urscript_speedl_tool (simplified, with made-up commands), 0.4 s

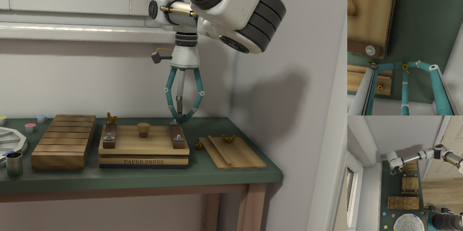R 39 331 1029, 0 100 0, 19 0 98, 11, tips 0 -13 199, 10 7 199, -9 5 199. Base. Camera 380, 2 30 95, 100 -5 0

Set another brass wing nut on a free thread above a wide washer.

speedl(in_tool([-0.006, -0.135, -0.116, -0.01, 0.00, -1.12]), a=5)
rq_move(255)
set_thumb([0.000, 0.000, 0.000])
set_index([0.000, -0.002, 0.000])
set_middle([0.000, 0.000, 0.000])
set_base([0.000, 0.000, 0.000])
